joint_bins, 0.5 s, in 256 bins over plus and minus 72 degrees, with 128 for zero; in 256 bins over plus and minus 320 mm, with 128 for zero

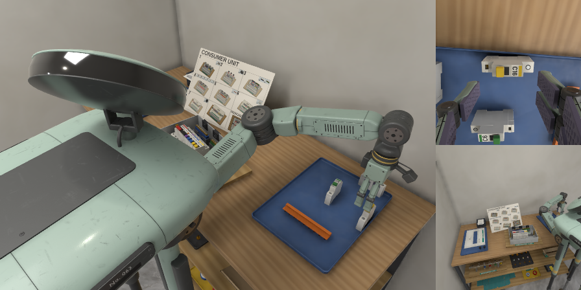R joints -2 105 78 81 77 104 11, 655 -363 118, 0 0 -100, -100 5 0, 68. Torso joints 570. Base. Camera -88 -453 829, 57 53 -63, 65 -76 -4

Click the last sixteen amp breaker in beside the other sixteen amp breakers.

127 128 130 130 128 125 128 113 128 128 128 128
